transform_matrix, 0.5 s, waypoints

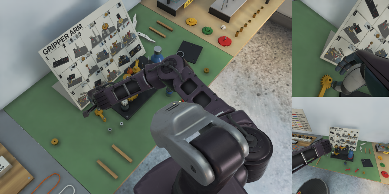R 577 21 62, 0 0 -100, 100 5 0, 22, tips 12 22 104, 20 56 105, 5 56 105, -8 34 55, -18 33 50. Base. Camera -8 121 1022, 46 -26 -85, -49 -87 0
matrix: -0.049 0.999 -0.001 0.577 0.999 0.049 0.001 0.021 0.001 -0.001 -1.000 0.062; gripper: 0.022; thumb: 0.012 0.022 0.104; index: 0.020 0.056 0.105; middle: 0.005 0.056 0.105; ring: -0.008 0.034 0.055; little: -0.018 0.033 0.050
base: 0.000 0.000 0.000

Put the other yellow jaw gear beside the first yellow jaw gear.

matrix: -0.049 0.999 -0.001 0.576 0.999 0.049 0.001 0.021 0.001 -0.001 -1.000 0.023; little: -0.018 0.033 0.049
